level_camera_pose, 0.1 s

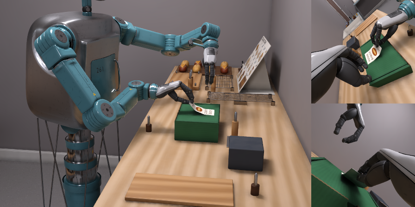R 140 469 1635, 78 61 -13, 60 -79 -11, 0, tips 15 41 123, 21 50 125, 4 51 125. L 223 409 1748, -1 100 0, -1 0 100, 20, tips 15 -29 124, 21 -64 125, 5 -64 125. Base. Camera 593, 0 28 96, 100 0 0
R535617659578561487560421489000t500500500i500500500m500500500 L556602687499600500499500600020t500500500i500500500m500500500 B500500500

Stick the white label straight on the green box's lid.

R534620659t503523489i497480490m501491495 L555605677500600500499500600019
